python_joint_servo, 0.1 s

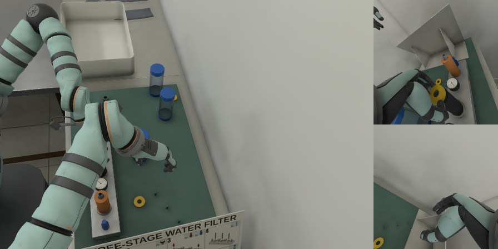R joints 148 57 -96 87 133 -109 109, 544 -120 361, 0 1 -100, 95 -30 0, 50, tips 13 8 105, 17 71 106, 4 70 106. L joints 130 69 -98 130 109 -45 54, 402 34 160, -12 -9 -99, -63 78 0, 20, tips 14 -16 91, 14 -61 92, 5 -37 55. Torso joints 169. Base. Camera 459 -421 985, 25 52 -81, 96 -25 14
right.servo_j([2.576, 0.998, -1.681, 1.516, 2.329, -1.901, 1.898])
right.gripper.move(0.050)
right.move_thumb(0.013, 0.008, 0.105)
right.move_index(0.017, 0.071, 0.106)
right.move_middle(0.004, 0.070, 0.106)
left.servo_j([2.274, 1.211, -1.704, 2.276, 1.909, -0.786, 0.944])
left.gripper.move(0.020)
left.move_thumb(0.014, -0.016, 0.091)
left.move_index(0.014, -0.061, 0.092)
left.move_middle(0.005, -0.037, 0.055)
torso.move(0.169)
base.move(0.000, 0.000, 0.000)

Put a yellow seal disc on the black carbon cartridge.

left.servo_j([2.269, 1.209, -1.706, 2.279, 1.894, -0.781, 0.951])
left.gripper.move(0.006)
left.move_thumb(0.013, -0.018, 0.090)
left.move_index(0.015, -0.056, 0.090)
